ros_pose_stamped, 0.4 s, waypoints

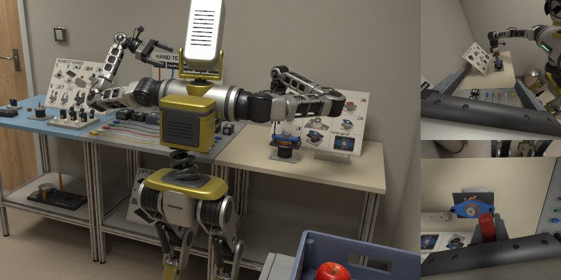R 403 -209 164, 0 0 -100, -24 97 0, 17. L 340 291 404, 19 -94 -28, -90 -6 -43, 110. Base. Camera -1310 -551 704, 88 33 -35, 36 -93 3
right_pose: {position: {x: 0.4031, y: -0.2088, z: 0.1643}, orientation: {x: -0.118, y: 0.993, z: -0.001, w: 0.000}}
right_gripper: {position: 0.0172}
left_pose: {position: {x: 0.3399, y: 0.2910, z: 0.4043}, orientation: {x: 0.487, y: -0.633, z: 0.541, w: 0.263}}
left_gripper: {position: 0.1100}
base: {forward: 0.0000, left: 0.0000, turn_left: 0.000}

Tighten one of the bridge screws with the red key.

right_pose: {position: {x: 0.4031, y: -0.2087, z: 0.1571}, orientation: {x: -0.148, y: 0.989, z: -0.002, w: 0.000}}
right_gripper: {position: 0.0000}
left_pose: {position: {x: 0.3401, y: 0.2913, z: 0.4040}, orientation: {x: 0.487, y: -0.633, z: 0.541, w: 0.263}}
base: {forward: 0.0001, left: 0.0001, turn_left: 0.000}
